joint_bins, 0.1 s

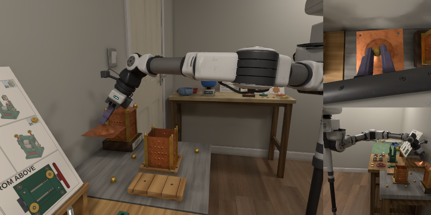R joints -55 97 91 85 -72 -65 132, 929 148 982, 56 11 -82, 21 -98 1, 16. Torso joints 635. Base. Camera 557 794 1188, 24 -94 -23, -97 -24 -2

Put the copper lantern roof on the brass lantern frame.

119 130 125 147 130 124 118 1 128 128 128 128
